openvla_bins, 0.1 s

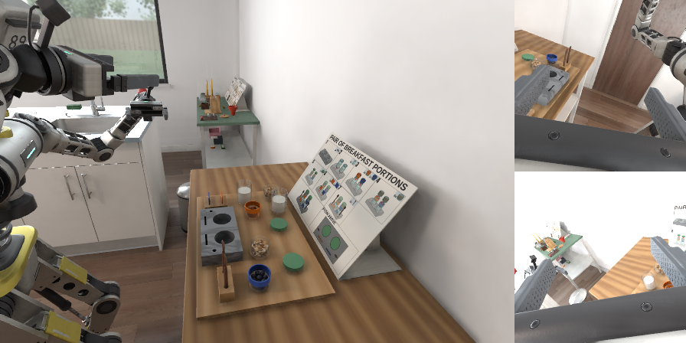R -244 -191 481, 43 -33 84, 87 41 -28, 110. L -387 -194 896, 38 48 -79, -92 8 -39, 110. Base. Camera 544, 2 -90 -44

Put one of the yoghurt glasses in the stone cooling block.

128 128 128 128 128 128 255 128 128 128 128 128 128 255 128 128 128
